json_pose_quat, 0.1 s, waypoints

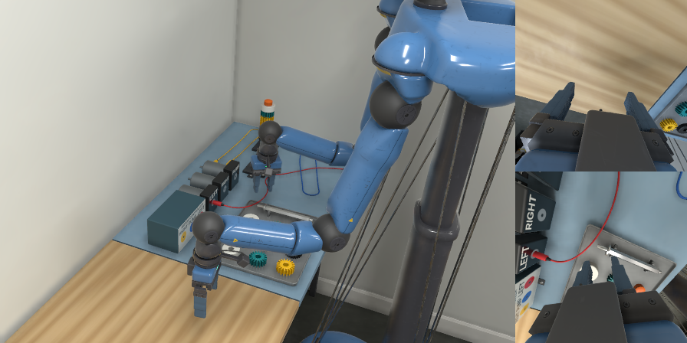R 422 -175 964, 5 -10 -99, -90 -43 0, 38. L 455 404 981, 0 0 -100, 0 -100 0, 94. Base. Camera 181 1439 2012, 14 -84 -52, -98 -20 7
{"right": {"position": [0.422, -0.175, 0.964], "rotation": [0.029, 0.843, -0.534, 0.048], "gripper": 0.038}, "left": {"position": [0.455, 0.404, 0.981], "rotation": [0.000, 1.000, 0.000, 0.000], "gripper": 0.094}, "base": [0.000, 0.000, 0.000]}

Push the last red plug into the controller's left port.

{"right": {"position": [0.392, -0.227, 0.964], "rotation": [0.031, 0.776, -0.629, 0.042]}, "left": {"position": [0.455, 0.404, 0.982]}}
